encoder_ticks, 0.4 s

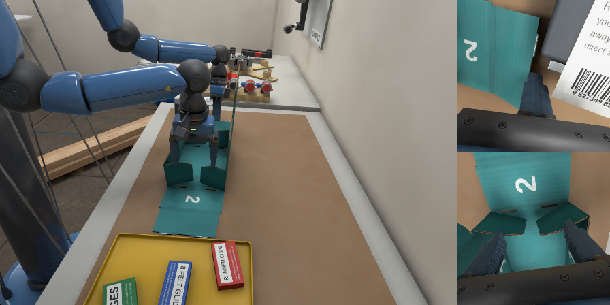R joints -20 6 91 3 -96 -70, 446 -70 95, -1 5 -100, -100 -1 1, 87. L joints 19 13 72 13 -90 -22, 481 302 44, -1 -24 -97, 4 97 -24, 0. Torso joints 790. Base. Camera 530 -689 512, 1 85 -53, 100 3 5
1823,2113,3084,2083,954,1249,87,2261,2191,2866,2191,1029,1799,0,790,0,0,2048

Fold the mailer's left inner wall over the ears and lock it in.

1825,2107,3066,2083,980,1245,88,2257,2165,2929,2239,1002,1806,44,789,0,0,2047
